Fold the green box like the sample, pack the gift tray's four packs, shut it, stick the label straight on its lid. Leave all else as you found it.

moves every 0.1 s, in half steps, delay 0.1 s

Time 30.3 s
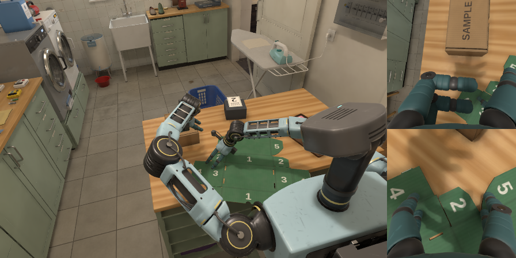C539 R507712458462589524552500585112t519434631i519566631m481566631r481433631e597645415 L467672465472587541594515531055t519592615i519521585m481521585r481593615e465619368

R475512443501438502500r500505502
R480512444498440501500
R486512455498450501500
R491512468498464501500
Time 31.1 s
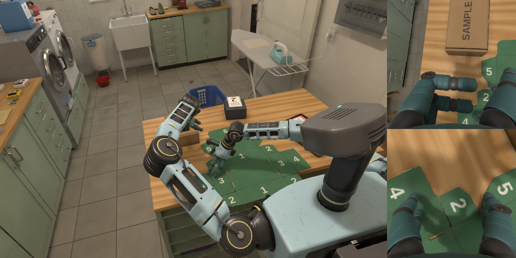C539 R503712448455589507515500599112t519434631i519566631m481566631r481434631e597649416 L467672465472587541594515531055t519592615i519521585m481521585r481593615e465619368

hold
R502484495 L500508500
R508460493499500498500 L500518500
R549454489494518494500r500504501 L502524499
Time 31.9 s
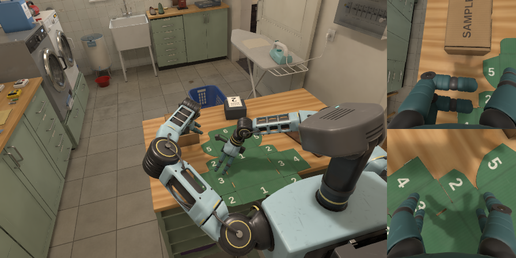C539 R517706445462592510534504594112t519434631i519566631m481560633r481436632e608640419 L467678465472587541594515531055t519592615i519521585m481521585r481593615e464621368

R659498473480564477500 L501528497
R659498473479564475500m500502499 L501522497
R661498472479564475500 L501516497
R661498472480566477500e591466483 L502510499
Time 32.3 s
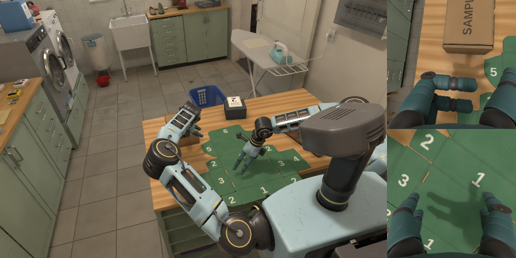C539 R542706442477597511565507576112t519434631i519566631m481565632r481434631e625631420 L467682465472587541594515531055t519592615i519521585m481521585r481593615e464623369

R659498473480566477500e589470478 L503508498
R659500473480566477500 L503508498
R653500474480562477500 L501508497
R624500476483550482500 L501508497
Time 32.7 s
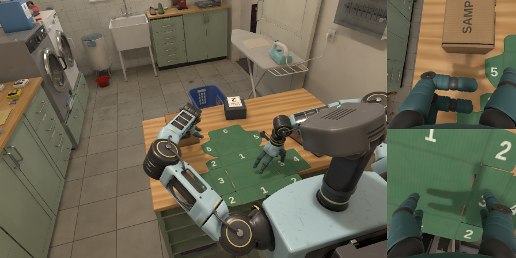C539 R571706437493600505590504544112t519434631i519566631m481566631r481434631e645625415 L467684465472587541594515531055t519592615i519521585m481521585r481593615e464623369

R589498483488536486500 L501506497e497512504
R551498490492522490500 Le497512504
hold
hold
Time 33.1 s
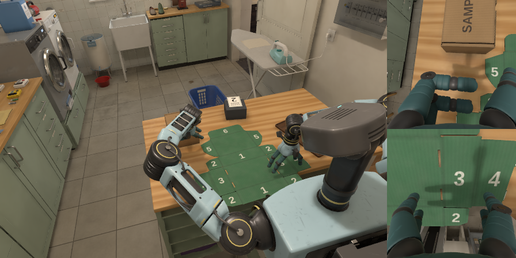C539 R582706435499600500596501528112t519434631i519566631m481566631r481434631e651625412 L467685465472587541594515531055t519592615i519521585m481521585r481593615e463625369

hold
hold
R503526498 L502516499503502496500
R503548501 L501534502502504492500
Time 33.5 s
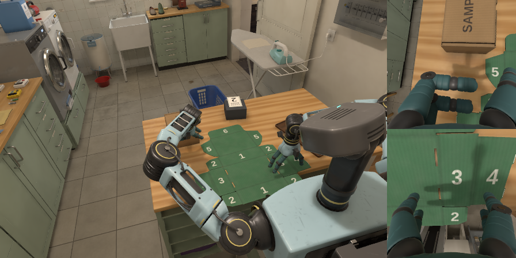C539 R583707435500600500596500528112t519434631i519566631m481566631r481434631e651625412 L467685465473587541594515531055t519592615i519521585m481521585r481593615e463625369

R503556501 L499550503503506489500
R503544496 L497556504502506487500
R502526476500504500500 L497556502504508486500
R503510457500508500500e501492497 L498556501504508486500
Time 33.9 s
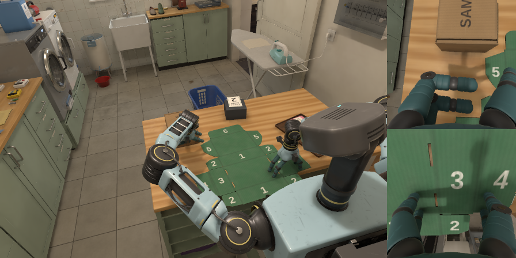C539 R583714435500600500596500527112t519434631i519566631m481566631r481434631e650628414 L467694467480588543596508528055t519592615i519521585m481521585r481593615e461630369

R503504452500508500500 L500556500504508486500
R504504461500506500500 L501552502505506488500
R502504476500504500500 L499538503504504491500
L501522502
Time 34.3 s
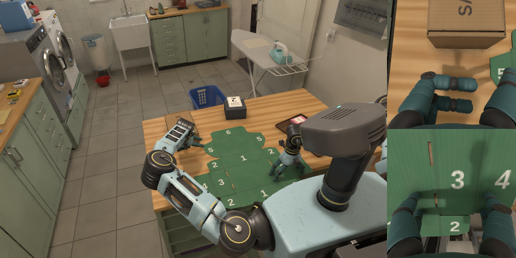C539 R583714429500600500597500524112t519434631i519567631m481566631r481434631e651627413 L467702467487588545597501525055t519592615i519521585m481521585r481593615e459634369

Ri500499500
hold
hold
Rm500499501 L501498497
Rr500499500
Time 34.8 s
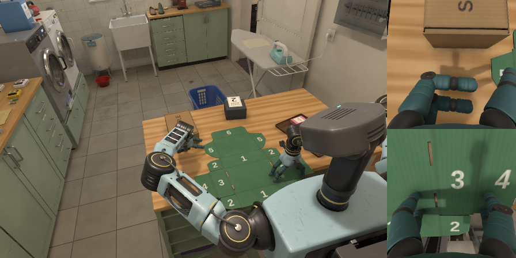C539 R583714428500600500597500523112t519434631i519566631m481567631r481434631e651626413 L467703467489588546597500524055t519592615i519521585m481521585r481593615e459635369

Ri500498501
hold
L499498498
Rm500498500
hold
Rr500500499
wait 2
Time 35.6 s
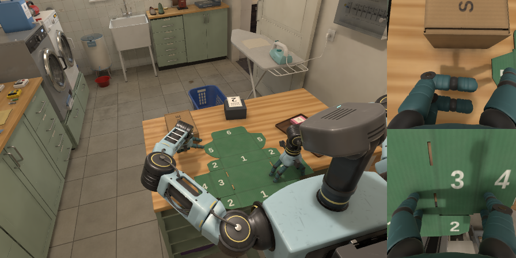C539 R583714428500600500597500523112t519434631i519566631m481566631r481434631e651626413 L467703467488588546597500524055t519592615i519521585m481521585r481593615e459635369

R502506495507500501500t499501500 L503508498500504496500
R503508494515500503500e511510499 L504516500500506491500
R504510491526500506500i500498501r500501501e523518496 L503524501500508488500
R504510491533500509500e529526495 L504526503502508487500
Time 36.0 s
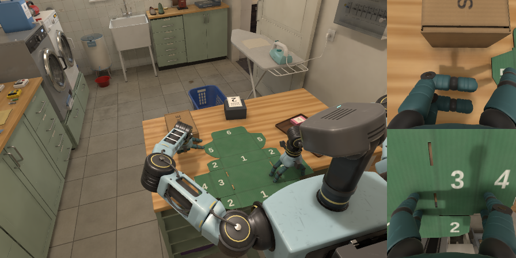C539 R583715428499600505597500523112t518434631i519566631m481566631r481433630e651626413 L467705467492589546597497522055t519592615i519521585m481521585r481593615e459636369

R504510491537500509500t500501501e528528496 L504528503502508487500
R502510492535500510500e523522496 L505528504504508486500
R502510492532500508500 L502530503503508485500
R502510495524500507500r500502501 L507528505501508486500
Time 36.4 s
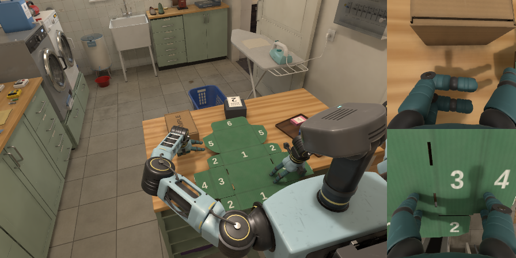C539 R584715427494597525597500523112t519433631i519566631m481566631r481433630e656630412 L468710468500588547598490518055t519592615i519521585m481521585r481593615e458640369

L536522512501506486500
R501508497m500498502 L572514519501508486500
R502508499503500501500 L600508524501508486500
Rr500502501 L612506524500508484500
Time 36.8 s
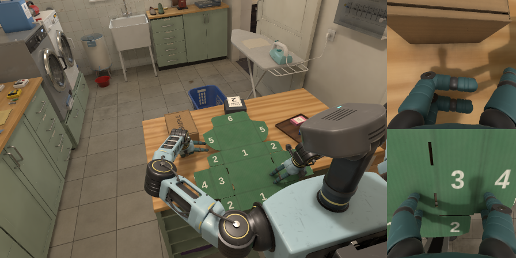C539 R583715427492594533597500523112t519434631i519566631m481567631r481434631e657631411 L477713471511588547597481513055t519592615i519521585m481521585r481593615e460644372

L615504525500506484500
R502508499499500498500 L610504525501506486500
R501508502491500496500 L582500520
R502506503481500495500i500497501 L551498513503502496500t500498501
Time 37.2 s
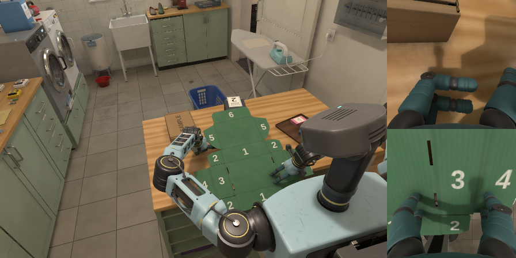C539 R584715427492594532597500523112t519434631i519567631m481567632r481434631e657631411 L493714475519586547596473510055t519592615i519521585m481521585r481593615e466646377

R499506507470500492500m500497500 L529496507504502500500t500496502
R499506510463500491500 L516494505506500503500t500495502
R499506510457498489500 L512494505507500505500t500498501
R497506511455498489500 L508494507507500508500t500505496
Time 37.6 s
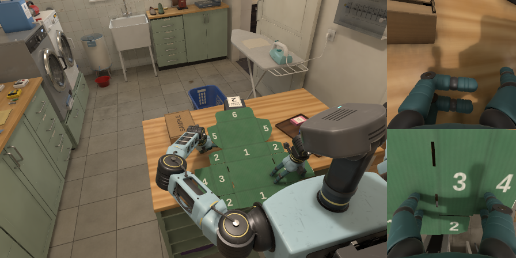C539 R584715427495598518597501522112t519435631i519567631m481565631r481435631e657631412 L497713476521585548595472509049t519586619i519521585m481521585r481593615e467646378

R495506519465498490500r500499500 L504496519t500509494
R491508533i500496502m500502500 L499498531503500505500t500508494r500503497
R489510543 L494500542t500506495
R488512548t501500500 L489500545
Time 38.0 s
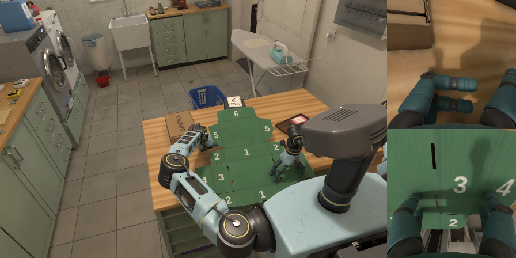C539 R583713430499600501597501523112t517434631i519568630m481565632r481434631e653632414 L497713480519584550596473509058t519595612i519521585m481521585r481594614e470647380

R492514539i500494503 L490500535t500501500
Ri500494502 Lt500496504
Rt503503501 Lt500492507
Rt503504501r500501500 Lt500495504
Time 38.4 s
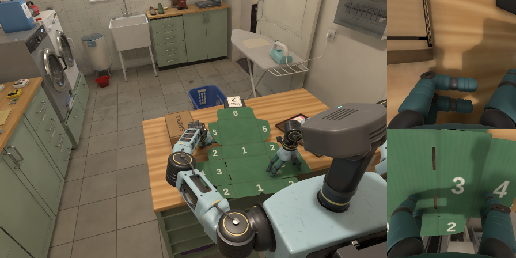C539 R582714435498600500597502524112t516431630i519566632m481566632r481433631e651633415 L496713484518585550596474509057t519594613i519521585m481521585r481594613e474649383

Rt503505502m500500499 Lt500499501
Rt504505502r500502500
R501514502502506495500t504506502i500496501 L512492500496506497500t500503497
R503518496501514493500 L531480501490514494500t500501499
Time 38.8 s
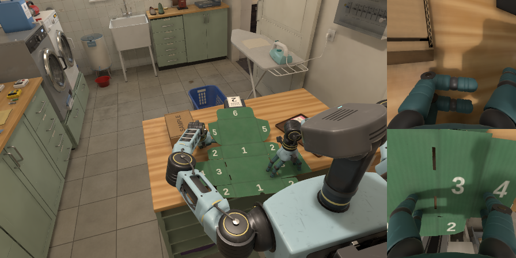C539 R582714435498600500597502524112t517431630i519566631m481566631r481433631e651633415 L496713484518584551596474509054t519592616i519521585m481521585r481595613e474649383

R503520494501518490500t504507503 L543472492483520491500
Rr500502501 L544468476480518488500
R504516495505508493500t503507503i500496502m500500501 L538468458475512491500
R503514496513504495500t503507503m500499501e488490502 L539470446469510494500
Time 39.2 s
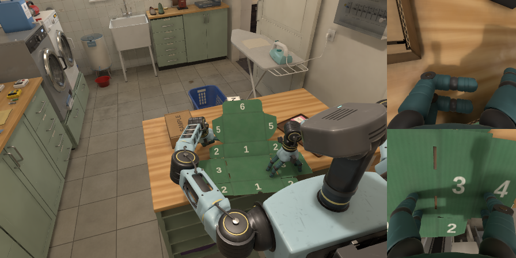C539 R582714434499600501599501517112t519432630i519567631m481567630r481433630e651632415 L502708481527588540595470502055t519592615i519521585m481521585r481594614e476648385

R502512495521504497500 L546476442466510501500
R504510495527502499500t502507503i500495502r500502501 L556480441464514509500
R504510495533502498500i500495502 L563490444463516516500
R504508495538500499500m500497501r500502501 L564498451464518522500
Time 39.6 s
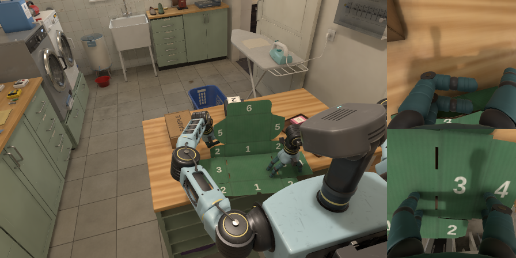C539 R582714434497599515599500515112t521436632i519565631m481567631r481433630e653630413 L510705472527594521596472501055t519592615i519521585m481521585r481595613e479645386

R504506495544502501500 L565504457466518526500
R504506495549502502500t500502500i500501499m500498501r500504502 L561508461473516529500
R502506495552502503500t498498499i500503499e492514507 L555510463482512529500e556480519
R500506496554502502500t497495498r500507503 L543508462489506525500e529478507
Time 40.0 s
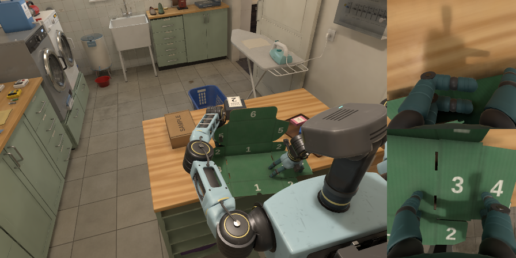C539 R583713433494592538599500515108t521439633i519563632m481566631r481430629e654629412 L519706465515599503599485496055t519592615i519521585m481521585r481595612e490643390

R498506497552504499500t498495498i500503499m500499501r500508504 L532508459494500522500e507476501
R498506497548510492500r500509504 L519506455496496518500r500501499e487474493
R498508497547516485500r500510505e411522538 L510508453499494514500
R496508497552520482500r500512505 L501510453500492512500
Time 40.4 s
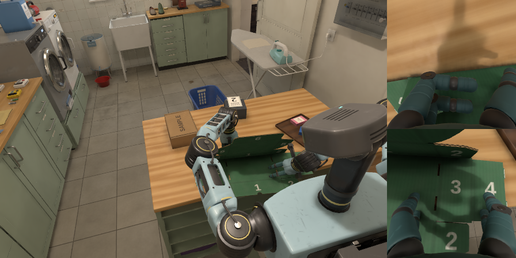C539 R583712433494581558599498513112t519435631i519566631m481565632r481428629e652630414 L524707459505600500600495497055t519592615i519521585m481521585r481595613e491640390

R496510497553518484500r500515506e382530539 L501512456499492510500
R497512499550514486500m500501499r500517506e384526530 L499512462499492510500
R499514503537510488500r500518507e403522520 L501514469499492510500
Rr500519507 L501514477499494510500
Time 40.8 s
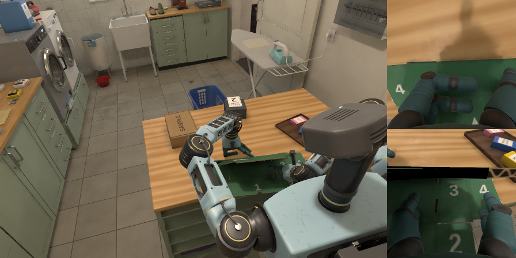C539 R582711431500563577600495504112t519434631i519566631m481565632r481428629e639633419 L524708453499600501600501503055t519592615i519521585m481521585r481596612e487636389

R504514507513506486500r500519506 L502512483
Rr500520506 L504510486499502507500r500499501
Rr500520506
Rr500520506
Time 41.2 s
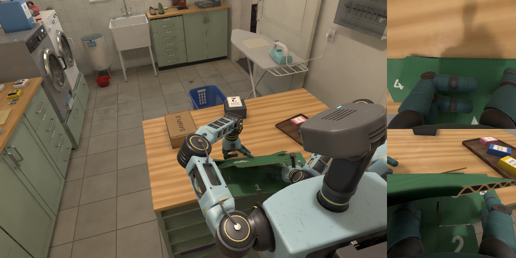C539 R581711432501558582600496502112t519434631i519566631m481566631r481431630e634634420 L523709451497600500600503508055t519592615i519521585m481521585r481598609e486635388

R507516505501502486500r500520506
hold
hold
R506516506498502485500r500520506 L512504514499516503500r500497503
R506516506493502483500 L519500530500524500500r500495504
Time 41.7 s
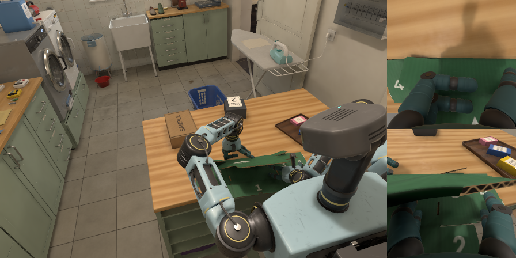C539 R582710432501557582600496502112t519434631i519566631m481566631r481432630e633634420 L523709451497600500600503508055t519592615i519521585m481521585r481599609e486635388

R508516510479500482500r500520506 L518496540501526497500r500494506
R509518511463496484500r500520506 L512492546501524493500r500490508
R511518512453490490500 L507492553504520491500r500489509
R510520510447484495500 L501488559506518490500r500489509
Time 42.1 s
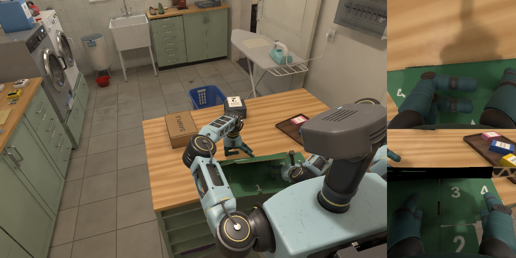C539 R581711433500567574600495504112t519434631i519566631m481566631r481432630e641631418 L526708457501600499600499496055t519592615i519521585m481521585r481592615e492639391

R510520506448482497500r500522507 L492488559514514488500r500494505
R507518501451484495500 L479488557522510486500r500497503
R504516500456490490500r500523507 L448492554527502494500r500501499
R501518502456494488500 L415498552530492504500r500505496
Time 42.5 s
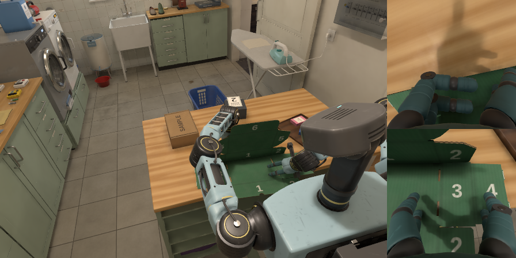C539 R582712434493585552599500512112t519434631i519566631m481567631r481433631e653630413 L524707466508599506599492488055t519592615i519521585m481521585r481585621e493642391

R501518502459496488500r500522506 L389502544526486510500r500507494
R503518501464496488500 L380504531521482513500
R503516498474496490500m500498501r500521505 L374506513513482511500
R503516496483498491500m500497501 L372506496505480509500
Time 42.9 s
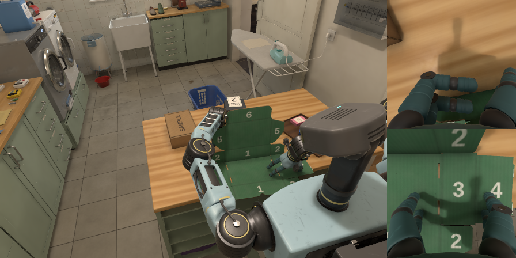C539 R582713435495595531599501514112t519434631i519566631m481568630r481435632e654630412 L507707474503598520600498495055t519592615i519521585m481521585r481591616e486642389

R504514495492498490500 L376506480497476511500
R504514495m500496502 L387502469492472514500
Rr500519504 L413500468490474515500
Rm500495502r500518504 L441498476492480514500
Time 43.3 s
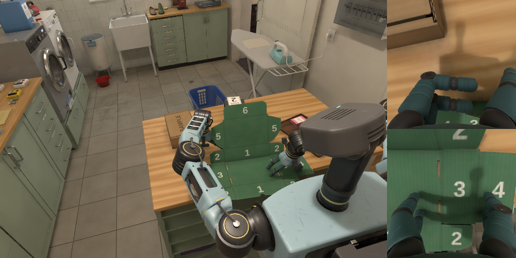C539 R581713435495597526599501514112t519434631i519566631m481568630r481436632e654630413 L489708472496598519600503506055t519592615i519521585m481521585r481592615e480641386

Rm500495502 L468498484494488510500
Rr500517504
Rm500494502
Rr500517504
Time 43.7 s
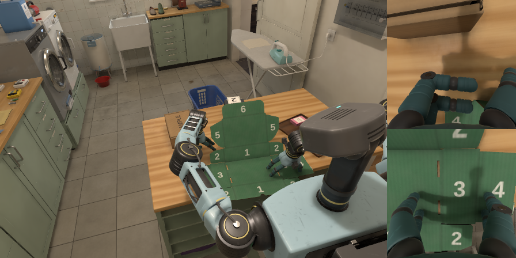C539 R582713435496597526599501514112t519434631i519566631m481568630r481435631e654630413 L481708469488598515598510515055t519592615i519521585m481521585r481592615e479641385

hold
hold
R503492498m500494503r500517505e489486501 L497504495498498501500
R502472508m500493503r500516505 L493508492495498503500
R488470541502500495500 L490510490493498504500
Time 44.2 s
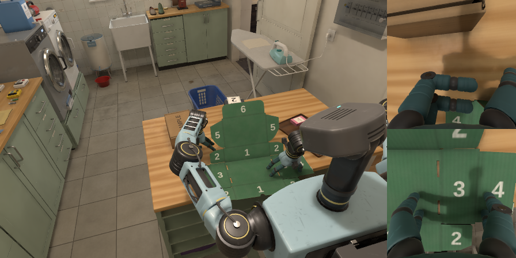C539 R582713434496597525599500514112t519434631i519566631m481566631r481436631e654630413 L481708469488598514598510515055t519592615i519521585m481521585r481592615e479641386

R472478573502502499500m500501500r500506502 L489510485493496504500
R464496580500504500500m500504498r500490497 L493504474494492506500
R469512568501504502500r500486496 L499500462497488506500e481476486
R480526543r500487496 L509486442499482507500
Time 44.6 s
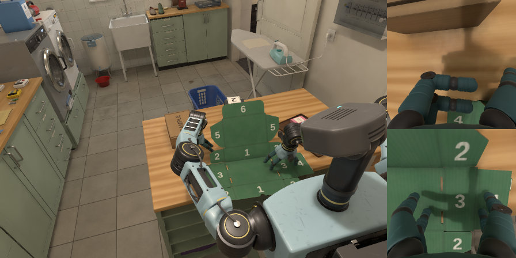C539 R578710445498597525599498513112t519434631i519566631m481564632r481445635e648629415 L479710466485598510598513518055t519592615i519521585m481521585r481592615e478640385

R490534519r500492497 L519478423504478507500
R498528505 L524470411507474508500
L529472408507472508500
L537484415504472503500
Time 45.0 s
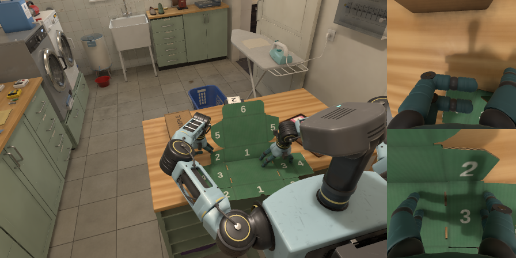C539 R576713449497597525599500512112t519434631i519566631m481566631r481435631e646631416 L481707457480597510595517528055t519592615i519521585m481521585r481592615e471633380

R500516500r500499500 L548498425501474497500
L555508430499476494500
Rr500498500 L560512435501478493500r500500501
L567512444503480489500r500499501e494488490
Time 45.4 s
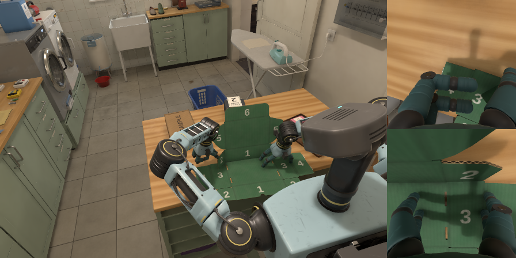C539 R576713449496597525599501512112t519434631i519566631m481567631r481435631e646631416 L489705442478597509589516543055t519592615i519521585m481521585r481591616e466627373

L574510456506482485500r500501500e499490494
Rm500499501r500497499 L579512477507486480500r500503497e507496505
L579514495507492480500r500506494e510504510
L568516515508498482500r500503497
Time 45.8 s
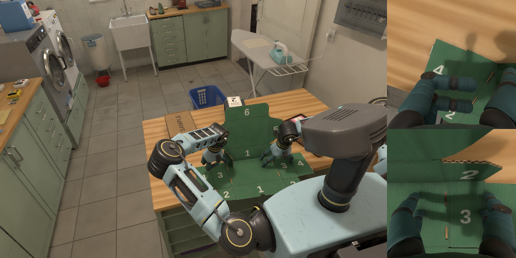C539 R576713449496597525599501512112t519434631i519566631m481567631r481435632e646631416 L499707436484598510585509552054t519591616i519521585m481521585r481591617e466626373

L555520529509500483500t499502497r500501499
L538524539509502483500t499501498r500499501
L525526541508502486500t499501499r500498501
Rm500498501 L512520530506502490500t500504497
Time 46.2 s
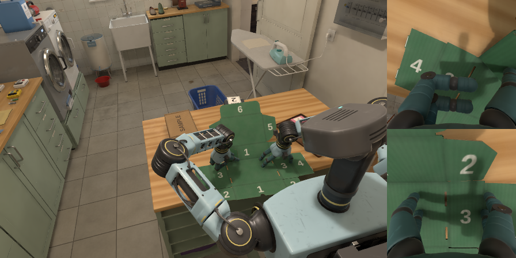C539 R576713449497597525599500512112t519434631i519566631m481567631r481434631e646631416 L509710439493599515585498553053t518591616i519521585m481521585r481594614e468629376

L507508512t501506495
L501488477499500503500
L498470446495500507500t502501499
L491454427492500511500t502497503
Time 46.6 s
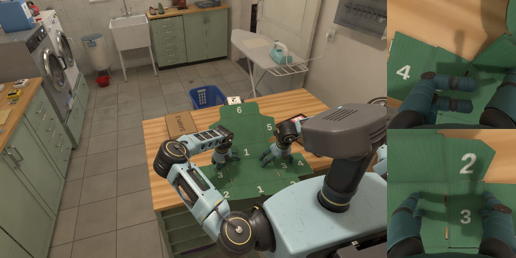C539 R576713449497597525599500512112t519434631i519566631m481567631r481433631e646631416 L511712442497599517585494552058t518596612i519521585m481521585r481591616e468630376

L485444424492500514500t501493506
L475432431492502514500t500491507
Rm500497501 L469424444492504514500t499497502
Rr500499500 L470434459492506511500t499502498
